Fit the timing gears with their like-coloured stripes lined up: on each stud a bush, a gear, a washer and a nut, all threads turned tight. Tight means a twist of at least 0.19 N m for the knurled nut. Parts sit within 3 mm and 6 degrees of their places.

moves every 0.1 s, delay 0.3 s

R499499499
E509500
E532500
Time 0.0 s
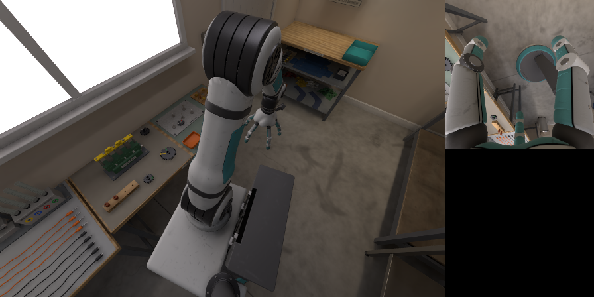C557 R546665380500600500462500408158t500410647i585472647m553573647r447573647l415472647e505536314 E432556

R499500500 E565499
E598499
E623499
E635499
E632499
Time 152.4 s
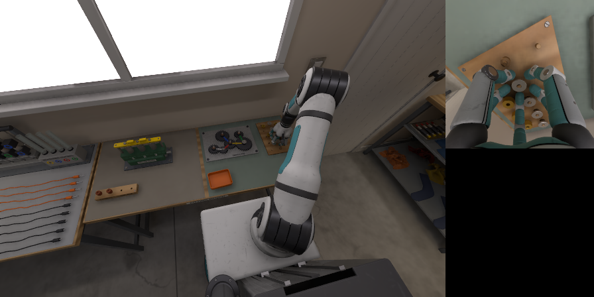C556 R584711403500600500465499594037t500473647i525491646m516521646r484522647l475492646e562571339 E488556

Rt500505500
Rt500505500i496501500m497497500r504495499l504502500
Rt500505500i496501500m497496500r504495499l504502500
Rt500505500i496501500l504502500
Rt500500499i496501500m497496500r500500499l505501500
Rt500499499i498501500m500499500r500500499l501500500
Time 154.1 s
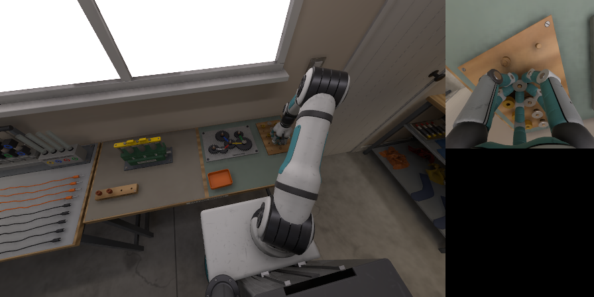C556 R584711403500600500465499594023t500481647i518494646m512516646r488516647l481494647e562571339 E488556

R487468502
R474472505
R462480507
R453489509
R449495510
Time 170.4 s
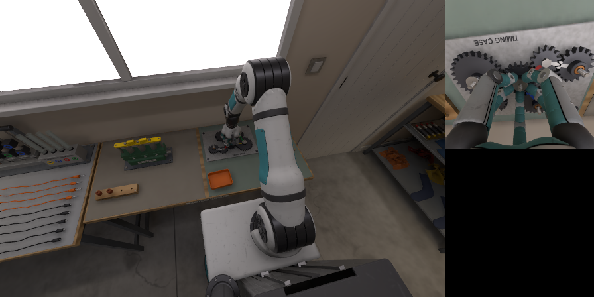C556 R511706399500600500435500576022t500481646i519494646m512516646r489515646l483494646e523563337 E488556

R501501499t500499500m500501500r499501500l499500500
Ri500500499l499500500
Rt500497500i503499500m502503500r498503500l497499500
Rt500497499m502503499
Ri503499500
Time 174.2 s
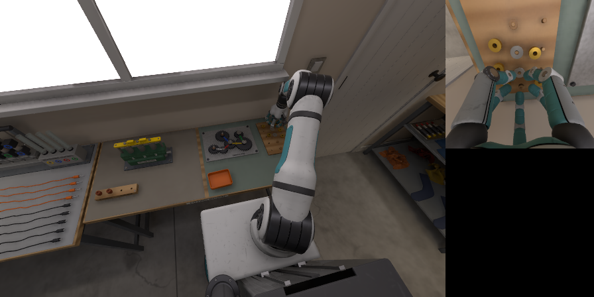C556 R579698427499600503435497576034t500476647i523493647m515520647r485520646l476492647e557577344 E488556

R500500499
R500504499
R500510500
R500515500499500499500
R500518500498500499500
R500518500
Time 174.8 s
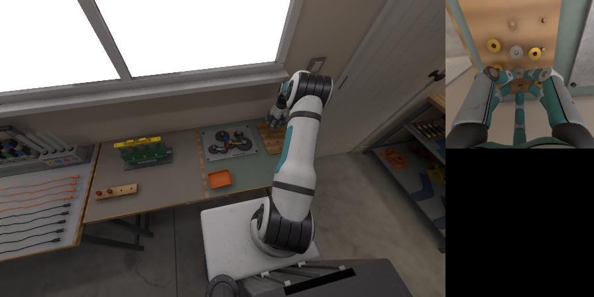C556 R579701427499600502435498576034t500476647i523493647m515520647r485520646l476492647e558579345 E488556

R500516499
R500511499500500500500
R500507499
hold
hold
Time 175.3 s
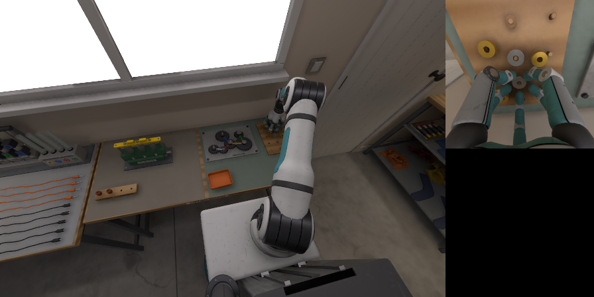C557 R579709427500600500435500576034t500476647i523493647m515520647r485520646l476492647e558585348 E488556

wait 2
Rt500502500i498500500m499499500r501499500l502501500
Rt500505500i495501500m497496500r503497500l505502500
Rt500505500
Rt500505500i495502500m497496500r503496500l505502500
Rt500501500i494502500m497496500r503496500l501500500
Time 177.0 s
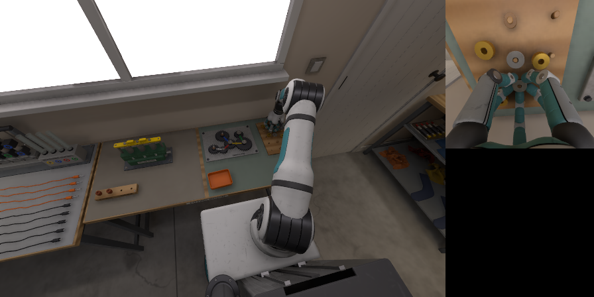C557 R579711427500600500435500576023t500481646i518494646m512515646r488516646l481494647e558585348 E488556

R476471494
R463479492
R454488491500500500500
R450495490
R449498489
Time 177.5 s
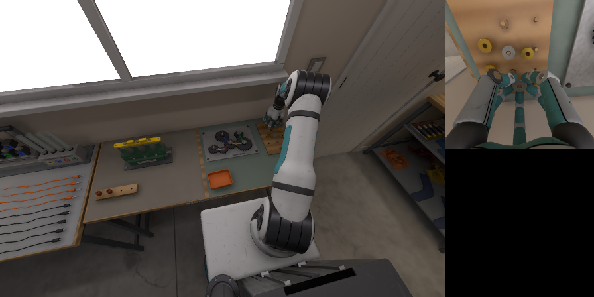C556 R571698426499600504435496576023t500481646i518494646m512516646r488517646l481494647e552572343 E488556

R449498489
R449499489
R449499490501500500500
R449499490
R449499489
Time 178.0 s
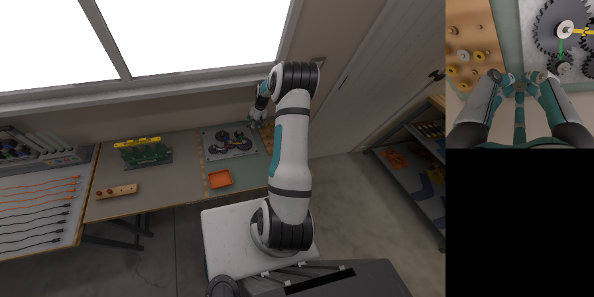C556 R543696421500600504435496576023t500481646i518494646m512516646r488517646l481494647e539566340 E488556

R449500489500500501500
R450500490
R454503490
R461506491
R474508495
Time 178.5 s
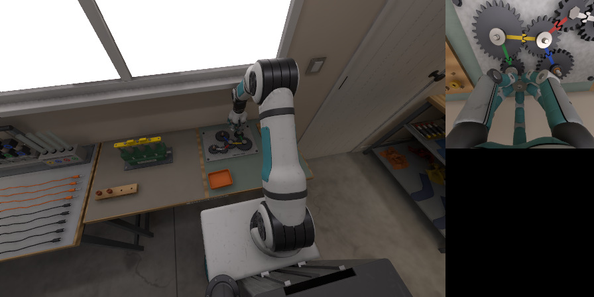C556 R514696416500600505435496576023t500481646i518494646m512516646r488517646l481494647e525564338 E488556

R487508498499500501500m493493496l512504494
R497505498
hold
R501499499
hold
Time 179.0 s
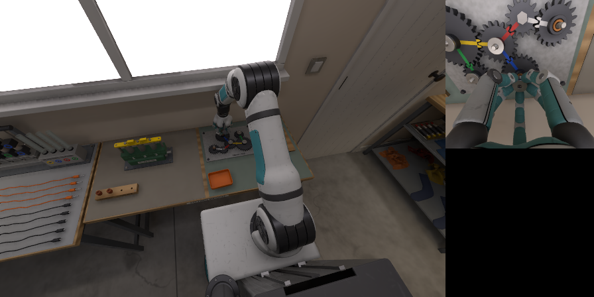C556 R499700413499600504435496576023t500481646i518494646m512516646r488517646l481494647e519567339 E488556

hold
hold
R502499500
R503499500
hold
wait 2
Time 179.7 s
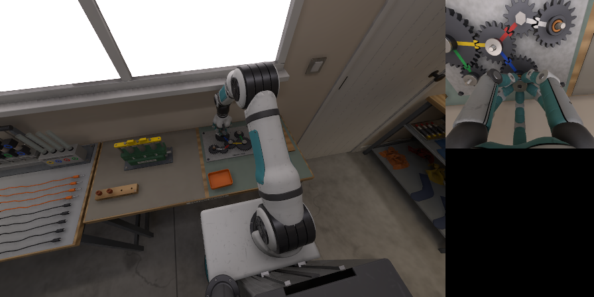C556 R499700413499600504435496576023t500481646i518494646m512516646r488517646l481494647e519567339 E488556

R501500499
R501502499
R501503499499500500500
R501503499
R502504499499500499500
R502504499
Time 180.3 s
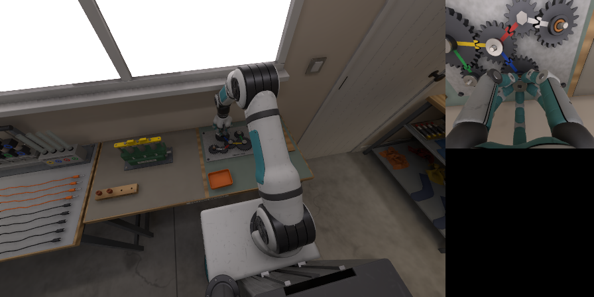C556 R499701413499600504435497576023t500481646i518494646m512516646r488517646l481494647e519568339 E488556

R501503500499500500500
R501503500
R501504499499500500500i491502496m493492495
R501504499498500500500
R501503499
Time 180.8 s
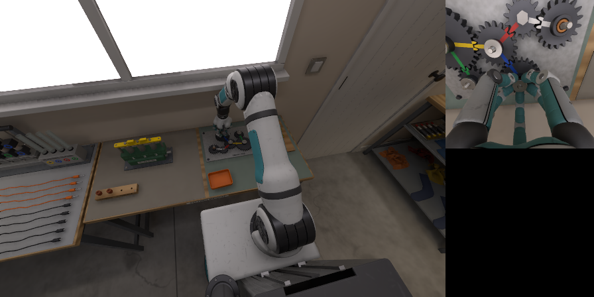C556 R499704413500600502435499576023t500482646i518494646m512516646r488517646l481494647e518570341 E488556

R501503500
R501502499
R501501499i490503495r507492495l512504493
hold
Rm493491494
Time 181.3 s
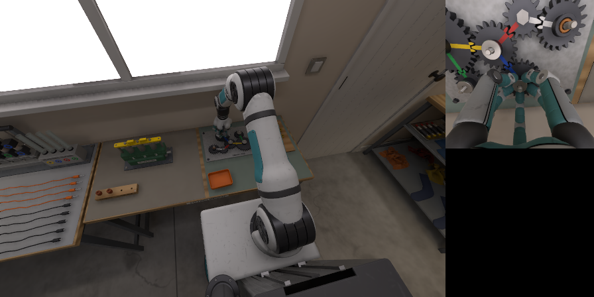C556 R499706413500600500435500576023t500481646i518494646m512516646r488517646l482494647e518572342 E488556

Rt500507496i489503494m492491494l512504493
Rt500504498i494502497m496495497r504496498l506502497
R501499499t500500501i500500501m500500501r500499500l500500501
Rt500499500i501500500m500501500r500501500l499500500
Rm500501500r500501500
Rt500499499i501500499m500501499r500501499l500500499
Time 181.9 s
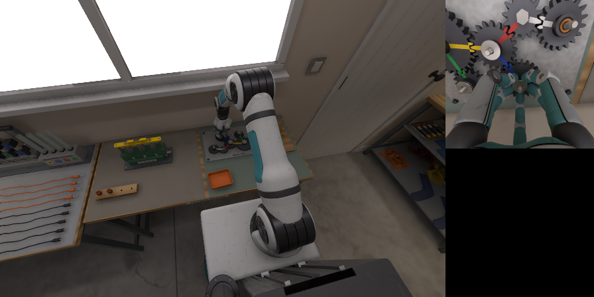C556 R499706413500600500435500576025t500481647i519494647m513517647r488518646l480494647e518572342 E488556

Rt500499500m501501500r499501500l499499500
Rt500496500i504498500m502503500r497503500l496498500
Rm502503500
Rt500496500i504499500m501502500r498502500
hold
R501495499502500500500r500499500
R501489499504500501500
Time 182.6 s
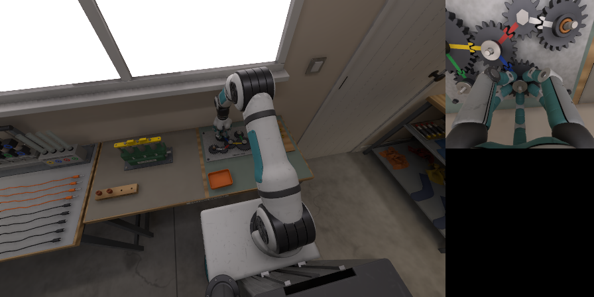C556 R499706413500600500435500576033t500477646i523492647m515520647r485521646l477493647e518572342 E488556

R502482499504499501500
R505478499
R514479499500497500500
R529485500500495500500
R542491500499493500500
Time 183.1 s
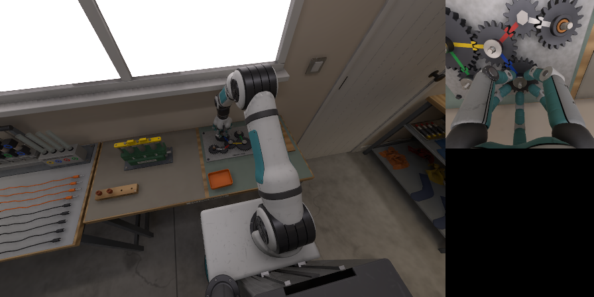C556 R500701413499600505435496576034t500475646i524492646m515520647r485521646l476493647e519566338 E488556

R549496499497491499500
R553498500497490499500
R554499500498490499500
R554499499498490499500
R554499499499490499500
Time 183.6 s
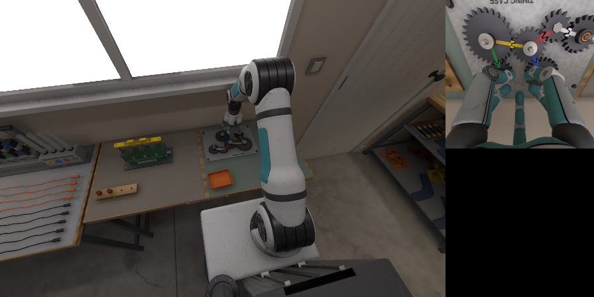C556 R519695413499600502426498567034t500475646i524492646m515520647r485520646l476493647e530563338 E488556

R553499500500489500500
R553499500500489500500
R554499499500490499500
R553499499500490499500
R553499499500490500500
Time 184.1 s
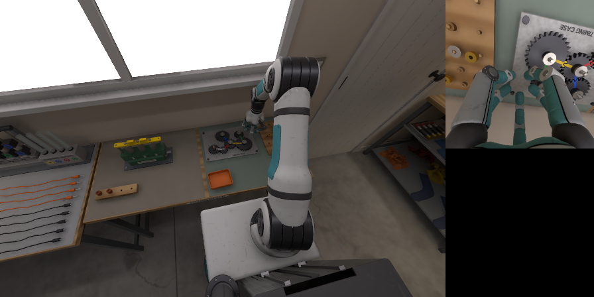C556 R549695413499600500414500550034t500475646i524492646m515520647r485520646l476493647e544563338 E488556

R553499499500490500500
R551500499501490499500
R547502499501491499500
R537503499500493499500
R523504499500496500500
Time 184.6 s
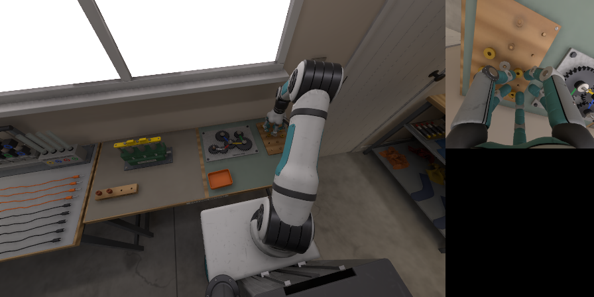C556 R578695412499600500405500533034t500475646i524492646m515520647r485520646l476493647e558567338 E488556

R511503499500498500500
hold
R500499499
hold
hold
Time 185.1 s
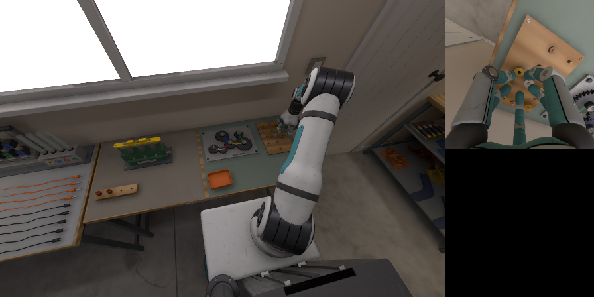C556 R593697412499600500403500523034t500475646i524492646m515520647r485520646l476492647e564570338 E488556

hold
R499499499
R498499499
R498499499
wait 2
R499505499
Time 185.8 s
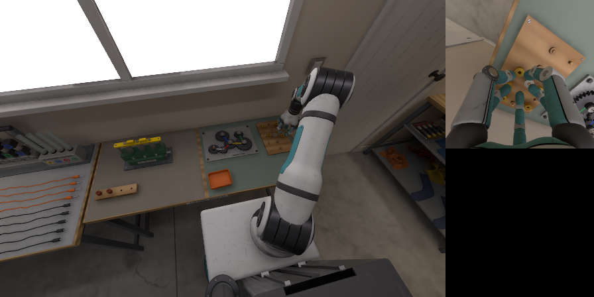C556 R592697412500600500403500523034t500475646i524492646m515520647r485520646l476493647e564570338 E488556

R499511498
R500517499
R500519499
R500519499
R500516499
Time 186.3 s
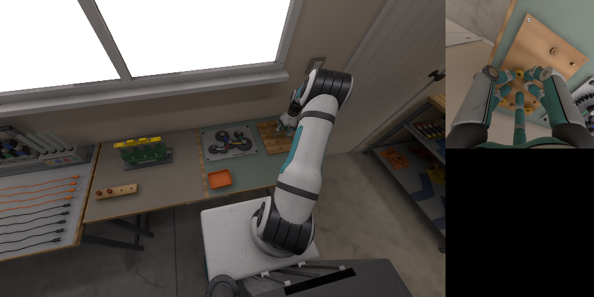C556 R592702412500600500403500523034t500475646i524492646m515520647r485520646l476493647e564573340 E488556

R500513499
R500508499
hold
R500500499
hold
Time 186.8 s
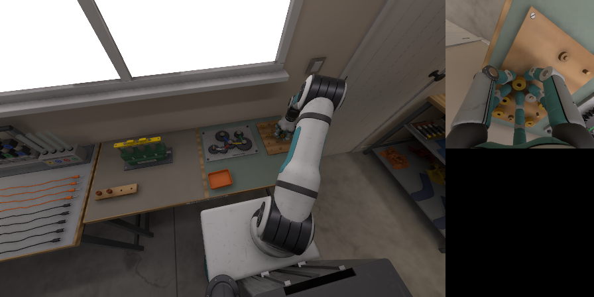C556 R592711412500600500403500523034t500475646i524492646m515520647r485520646l476493647e565578342 E488556

hold
Rt500501500i499500500m499499500l502500500
Rt500504500i496501500m497496500r502497500l505501500
hold
Rt500504500i495501500m497496500r503497500l505502500
Rt500504500i495501500m497496500r503496500l505502500
Rt500504500i495502500m497496500l505502500
Rt500499500i495502500m500499500r502496500l501500500
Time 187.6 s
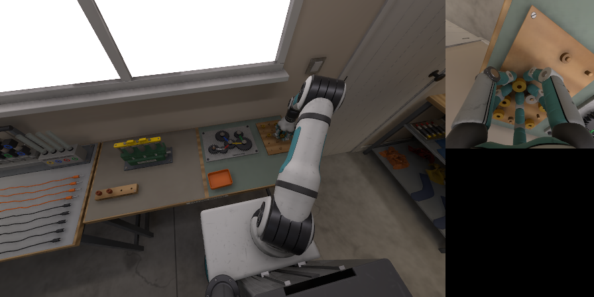C556 R592711412500600500403500523028t500478646i521493647m512517647r487518646l480493647e565579342 E488556

Rt500501500i498501499m498498499r500499500l503501499
Rt500506497i492502495m494492495r504494496l510503495
Rt500511495i485505491m490486491r509488492l517505491
Rt500514493i481506489m488483488r511485489l520506488
Rt500513493m489484489
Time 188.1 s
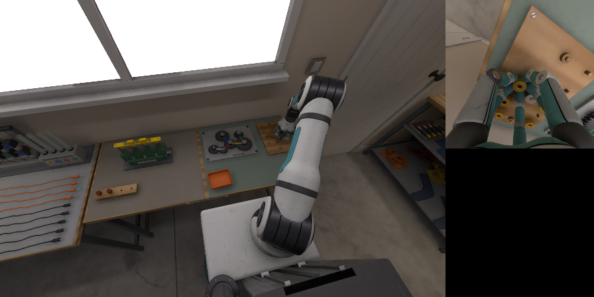C556 R592711412500600500403500523023t500480647i518494647m511516647r488516647l481494648e565579343 E488556

hold
hold
R499492499r510487491
R498484499500497500500
R492474497500490500500
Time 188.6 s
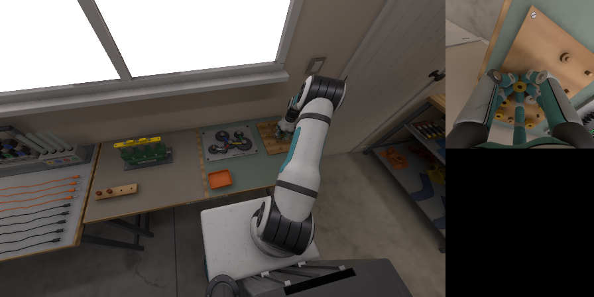C556 R592711412500600500403500523020t500482646i517494646m510515647r489514646l483495647e565579343 E488556

R484468495500482500500
R472471492500474500500
R460480489500468500500
R452489488500465500500
R449495487500465500500
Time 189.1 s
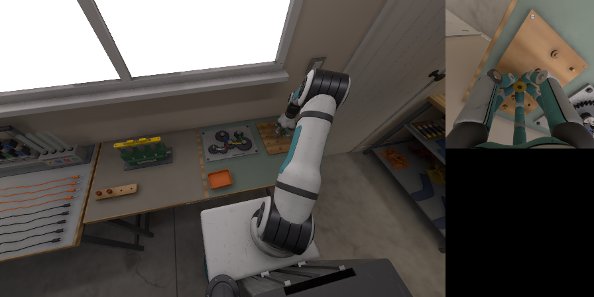C556 R587699411500600500400500503020t500482646i517494646m510515647r489514646l483495647e560568338 E488556

R447499487500465500500
R447499487500465500500
R448499486500465500500
R449499486500465501500
R452501487499466501500
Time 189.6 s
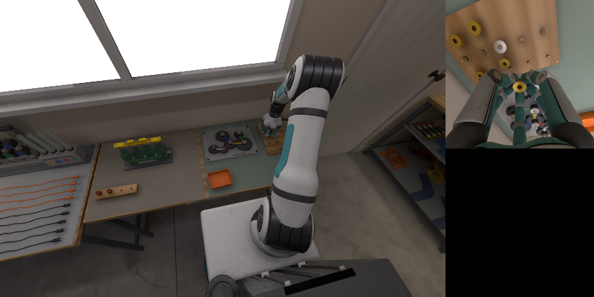C556 R560696405501600500420501440020t500482646i517494646m510515647r489514646l483495647e546559334 E488556

R457503489500469500500
R470504493500477500500
R484504495500485501500
R494503498500493501500
hold
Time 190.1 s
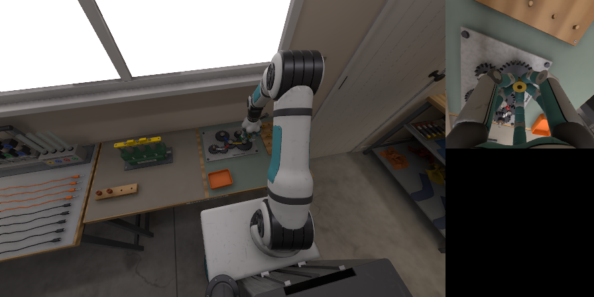C556 R534697399501600500471501404020t500482646i517494646m510515647r489514646l483495647e535557333 E488556

R501499499
Ri483506490m489484489r509487491
hold
hold
hold
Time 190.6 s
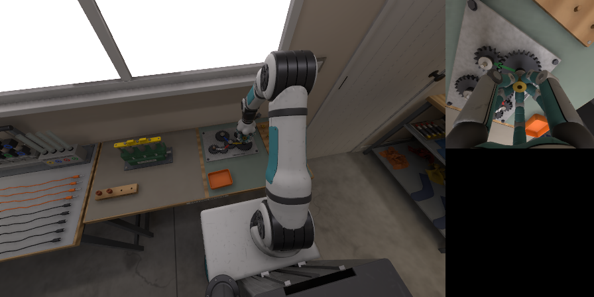C556 R531698398500600500480500402020t500482646i517494646m510515647r489514646l483495647e534557333 E488556

R502499500
hold
hold
hold
R501500499
R501502499
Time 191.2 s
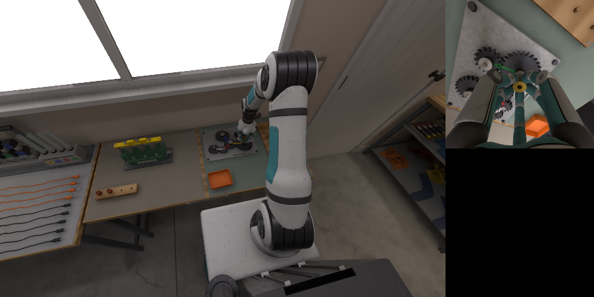C556 R531698399500600500479500402020t500482646i517495646m510515647r489514646l483495647e534557333 E488556

R501504499
R500504499
R500504499
R501504499
R501505499
R500504499
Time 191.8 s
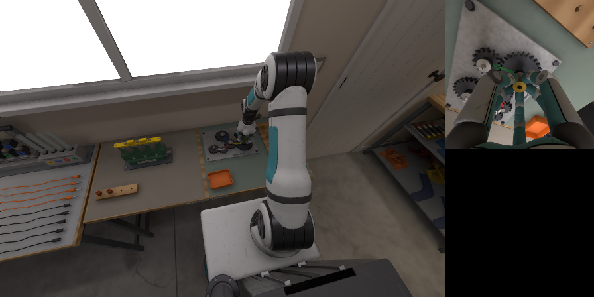C556 R531700398500600500479500402020t500482646i517495646m510515647r489514646l483495647e534558334 E488556

R500502499
R500501499t500513493i483505491r509488492l519506488
hold
hold
R500500499500507500500
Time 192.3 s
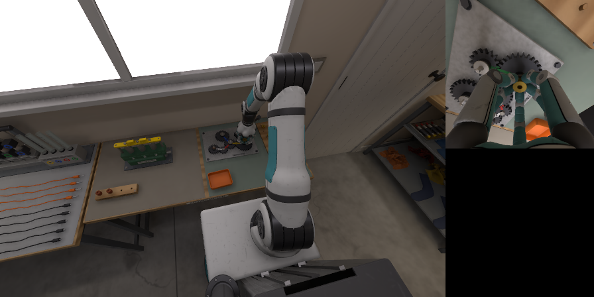C556 R531702398500600500479500402020t500482646i518495646m510515647r490514646l483495647e534559335 E488556

R500500499500517500500
R500501499500528500500
R500501499500537501500
R500501498500545501500i483507490r507487493l519504489
R500501498500549500500
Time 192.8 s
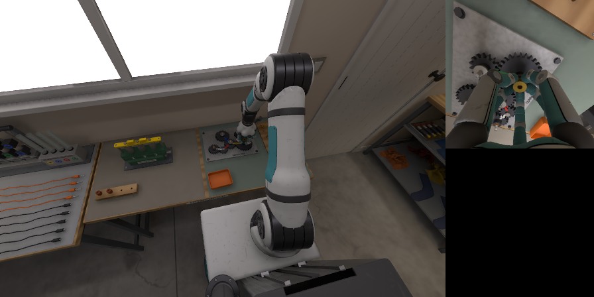C556 R531702399501600500456500410020t500482646i517494647m511514647r490515646l483496647e534559335 E488556

R500501498500551500500
R500501498500551500500
R500501498500551500500
R500501499500551501500
R500501498500551501500
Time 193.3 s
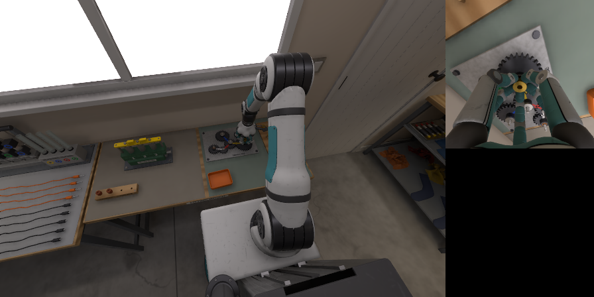C556 R531702399500600500402500480020t500482646i517494647m511514647r490515646l483495647e534559335 E488556

R500501498500552500500
R500501499500552500500t501514492i484507490m487485488r507487492l520504488
R500501499500551501500
R500501498500551501500
R500501499500551500500
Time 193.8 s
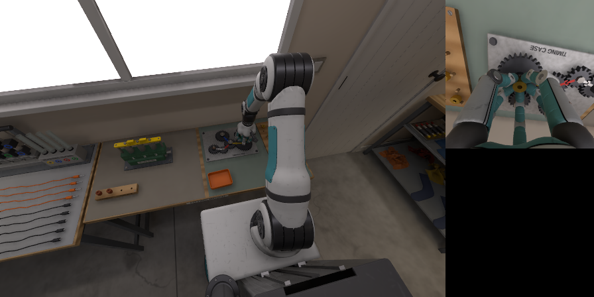C556 R531702399500600500428500570020t500482646i517494646m510514646r490515646l483495647e534559335 E488556

R500501499500551500500
R500501499500551500500i484505491m490484489r509488492
R500501499500551501500
R500501499500552501500
R500501498500552500500m490483489r510488492l519506489
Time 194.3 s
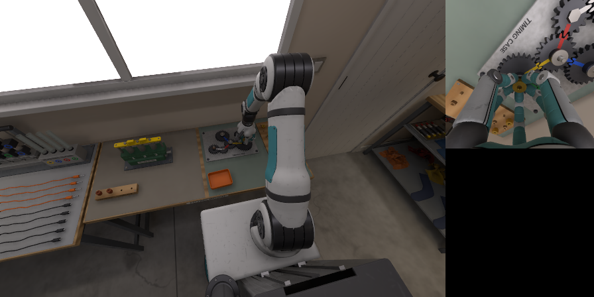C556 R531702399501600500517500599020t500482646i517496646m509515646r488514646l483494647e534559335 E488556

R500501498500551500500
R500501498500551501500
R500501499500551501500
R500501499500551500500
R500501498500551500500i484504492
